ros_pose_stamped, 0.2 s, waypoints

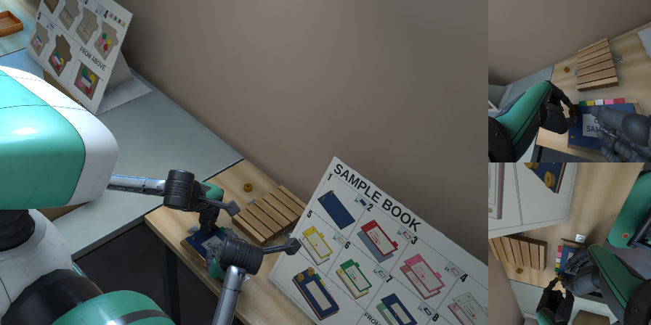R 478 55 64, 48 84 -26, -12 -23 -97, 16, tips 15 31 125, 21 63 125, 4 63 125, -12 63 121, -28 65 110. L 493 130 39, 0 -1 -100, -91 -42 0, 8, tips 15 -30 124, 15 -65 125, 7 -43 72, -9 -40 65, -22 -39 58. Base. Camera -55 -510 1000, 52 52 -68, 73 -68 4
right_pose: {position: {x: 0.4778, y: 0.0549, z: 0.0638}, orientation: {x: -0.767, y: 0.200, z: -0.159, w: 0.588}}
right_gripper: {position: 0.0165}
right_thumb: {thumb_x: 0.0151, thumb_y: 0.0312, thumb_z: 0.1246}
right_index: {index_x: 0.0207, index_y: 0.0628, index_z: 0.1252}
right_middle: {middle_x: 0.0040, middle_y: 0.0625, middle_z: 0.1252}
right_ring: {ring_x: -0.0121, ring_y: 0.0633, ring_z: 0.1214}
right_little: {little_x: -0.0278, little_y: 0.0649, little_z: 0.1097}
left_pose: {position: {x: 0.4927, y: 0.1298, z: 0.0394}, orientation: {x: 0.843, y: -0.538, z: 0.003, w: 0.003}}
left_gripper: {position: 0.0083}
left_thumb: {thumb_x: 0.0147, thumb_y: -0.0305, thumb_z: 0.1244}
left_index: {index_x: 0.0152, index_y: -0.0646, index_z: 0.1253}
left_middle: {middle_x: 0.0068, middle_y: -0.0429, middle_z: 0.0723}
left_ring: {ring_x: -0.0095, ring_y: -0.0400, ring_z: 0.0647}
left_little: {little_x: -0.0215, little_y: -0.0393, little_z: 0.0582}
base: {forward: 0.0000, left: 0.0000, turn_left: 0.000}

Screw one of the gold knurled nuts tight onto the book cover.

right_pose: {position: {x: 0.4779, y: 0.0542, z: 0.0614}, orientation: {x: -0.767, y: 0.199, z: -0.159, w: 0.589}}
right_gripper: {position: 0.0185}
right_thumb: {thumb_x: 0.0151, thumb_y: 0.0313, thumb_z: 0.1246}
right_index: {index_x: 0.0207, index_y: 0.0629, index_z: 0.1252}
right_middle: {middle_x: 0.0038, middle_y: 0.0663, middle_z: 0.1258}
right_ring: {ring_x: -0.0121, ring_y: 0.0628, ring_z: 0.1214}
right_little: {little_x: -0.0277, little_y: 0.0650, little_z: 0.1096}
left_pose: {position: {x: 0.4944, y: 0.1298, z: 0.0401}, orientation: {x: 0.941, y: -0.339, z: 0.004, w: -0.001}}
left_gripper: {position: 0.0022}
left_thumb: {thumb_x: 0.0147, thumb_y: -0.0355, thumb_z: 0.1244}
left_index: {index_x: 0.0152, index_y: -0.0596, index_z: 0.1253}
left_middle: {middle_x: 0.0066, middle_y: -0.0432, middle_z: 0.0745}
left_ring: {ring_x: -0.0095, ring_y: -0.0404, ring_z: 0.0666}
left_little: {little_x: -0.0215, little_y: -0.0395, little_z: 0.0599}
base: {forward: 0.0002, left: -0.0002, turn_left: 0.000}
